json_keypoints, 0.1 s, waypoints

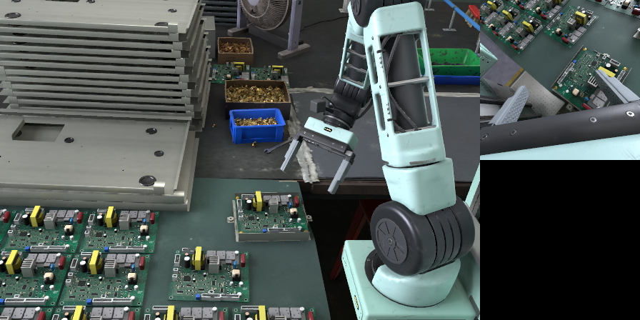R 349 -398 133, 46 56 -69, 76 -65 -3, 110. Camera 549 461 776, -5 -82 -57, -100 3 4
{"arm": {"points": [294.4, -465.5, 215.9, 299.9, -355.3, 135.6, 398.2, -440.2, 131.0]}}

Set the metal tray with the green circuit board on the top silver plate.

{"arm": {"points": [288.1, -459.5, 207.3, 315.5, -353.3, 126.0, 396.7, -454.8, 124.7]}}
